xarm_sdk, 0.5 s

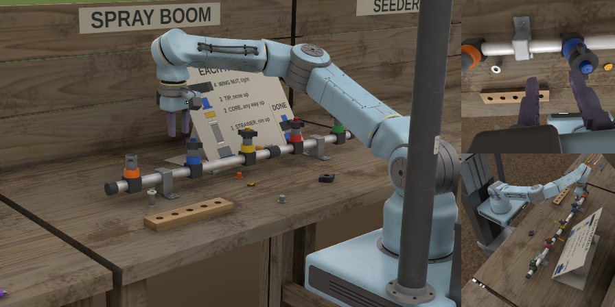R 594 249 976, 2 -1 -100, 17 -98 2, 34. Base. Camera -745 1193 1375, 74 -62 -27, -64 -77 1
arm.set_servo_cartesian([593.7, 249.5, 975.6, 179.1, -1.2, 10.0])
arm.set_gripper_position(404)
base.move(0.0, 0.0, 0.0)

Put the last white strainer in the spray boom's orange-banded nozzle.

arm.set_servo_cartesian([549.6, 333.7, 934.5, 179.5, -4.9, 31.7])
arm.set_gripper_position(323)
